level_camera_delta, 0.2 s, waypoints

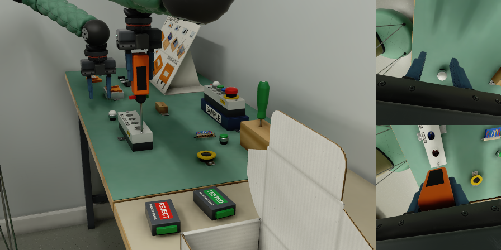R -127 285 1179, -1 100 -1, 95 1 30, 42. L -299 427 1491, 0 100 0, 95 0 32, 48. Base. Camera 498, 0 34 94, 100 0 0

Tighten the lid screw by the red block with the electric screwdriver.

R516474496501502499490 L499499500500500500500 B500500500
